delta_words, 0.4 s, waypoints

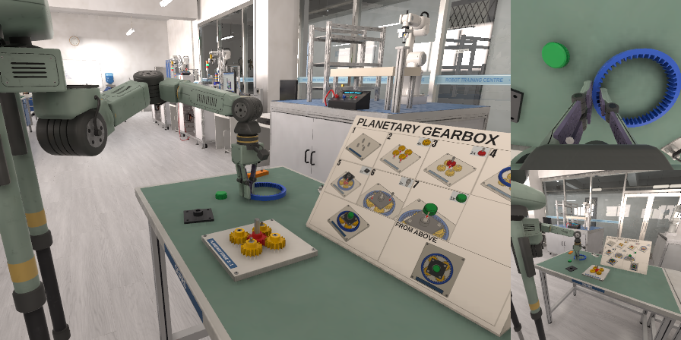R -24 328 928, 0 100 -1, 79 1 62, 11. Base. Camera 354, 0 27 96, 100 0 0

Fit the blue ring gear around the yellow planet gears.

R left 2 up 61 near 15 cw 1 close 5 B500500500
